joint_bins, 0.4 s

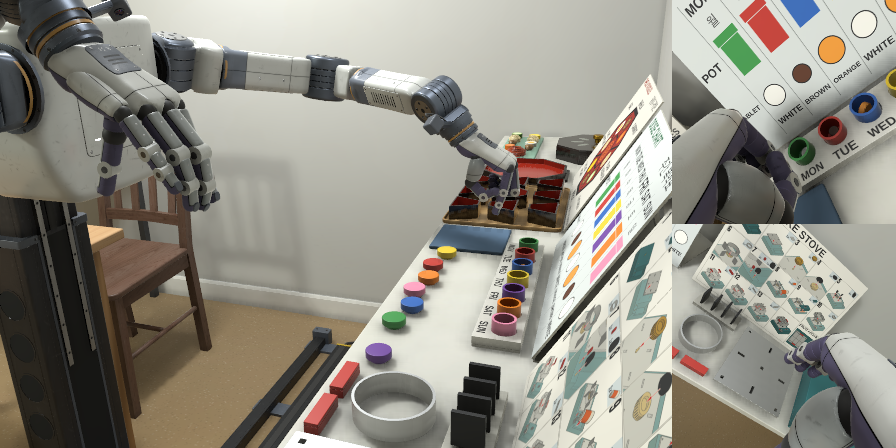R joints 85 80 -59 126 -101 86 -136, 460 -333 301, 0 0 -100, 100 0 0, 96, tips 15 -12 123, 21 106 124, 4 106 125, -13 107 122, -28 104 102. L joints 73 53 -79 85 57 -54 40, 678 320 93, 4 0 -100, -100 0 -4, 0, tips 29 -52 85, 17 -51 125, 6 -44 81, -10 -40 75, -26 -38 71. Torso joints 687. Base. Camera 848 -796 459, -38 87 -33, 92 38 -5

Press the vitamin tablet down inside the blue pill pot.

128 128 128 128 128 128 128 255 128 128 128 128 128 128 128 128 128 128 128 128 128 128 128 127 125 128 117 132 132 120 0 127 129 128 128 129 127 128 128 125 128 128 127 128 128 125 128 128 128 128
